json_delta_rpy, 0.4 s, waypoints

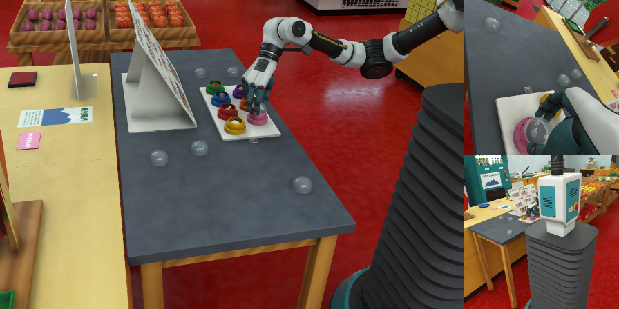R 494 -356 876, 0 0 -100, 72 69 0, 37, tips 15 20 124, 24 72 125, 5 73 125, -11 42 56, -22 42 51. Base. Camera 892 741 1463, -24 -80 -55, -97 25 5

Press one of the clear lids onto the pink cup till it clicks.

{"arm": {"position": {"x": -1.3, "y": 0.3, "z": -13.6}, "rotation": {"roll": -0.1, "pitch": 0.0, "yaw": -0.1}, "grip": 0.24, "thumb": {"thumb_x": 3.5, "thumb_y": 41.1, "thumb_z": -16.1}, "index": {"index_x": -2.5, "index_y": -20.6, "index_z": -5.8}, "middle": {"middle_x": 0.0, "middle_y": -19.4, "middle_z": -7.5}, "ring": {"ring_x": -0.2, "ring_y": 0.2, "ring_z": -0.2}, "little": {"little_x": 0.4, "little_y": 0.0, "little_z": -0.1}}, "base": {"forward": -0.1, "left": 0.1, "turn_left": 0.0}}
